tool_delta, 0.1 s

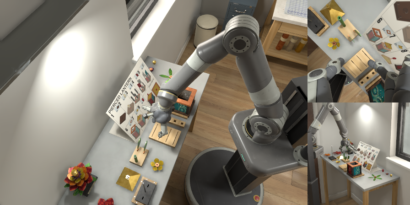R -18 1110 577, -21 98 -7, -37 -2 93, 68, tips 0 -54 176, 30 125 157, 0 37 178, -30 124 157. Base. Camera 2154, -3 84 55, 100 3 0

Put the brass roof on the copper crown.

R540472517504506483487t500512500i500500500m500496500r500500500 B500500500
